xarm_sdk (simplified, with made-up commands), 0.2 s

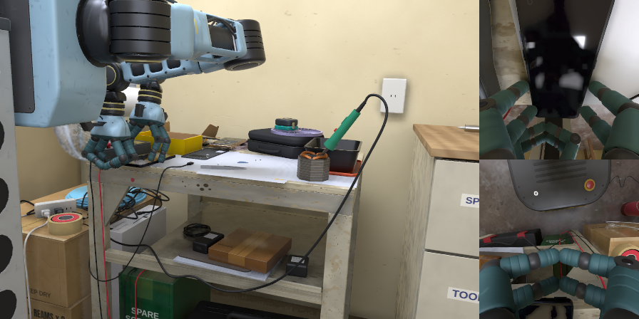R 290 -37 613, -9 1 -100, 13 99 0, 0, tips 19 -6 109, 19 7 109, -19 6 108, -19 -7 109. L 389 -71 639, -25 2 -97, -9 -100 0, 72, tips 19 43 131, 19 -45 130, -19 -38 131, -19 36 131. Base. Camera -550 -558 841, 95 24 -19, 25 -97 3
right.set_servo_cartesian([290.3, -37.1, 613.0, 179.9, -4.9, 172.6])
right.set_gripper_position(0)
right.move_thumb(18.6, -6.2, 108.6)
right.move_index(18.6, 6.9, 108.6)
right.move_middle(-18.6, 6.5, 108.4)
right.move_ring(-18.6, -6.6, 108.5)
left.set_servo_cartesian([388.7, -71.2, 639.2, 179.8, 14.7, -5.3])
left.set_gripper_position(548)
left.move_thumb(18.7, 43.5, 131.0)
left.move_index(18.6, -44.7, 130.3)
left.move_middle(-18.6, -37.6, 130.8)
left.move_ring(-18.6, 36.5, 130.6)
base.move(0.0, 0.0, 0.0)

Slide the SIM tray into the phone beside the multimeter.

right.move_thumb(18.6, -5.2, 107.8)
right.move_index(18.6, 5.6, 107.7)
right.move_middle(-18.6, 5.1, 107.0)
right.move_ring(-18.6, -5.3, 107.9)
left.set_servo_cartesian([387.8, -70.8, 647.8, 180.1, 15.0, -5.3])
left.set_gripper_position(584)
left.move_thumb(18.7, 45.9, 130.9)
left.move_index(18.6, -46.9, 130.4)
left.move_middle(-18.6, -40.4, 130.8)
left.move_ring(-18.6, 39.2, 130.6)
base.move(0.0, -0.3, 0.0)
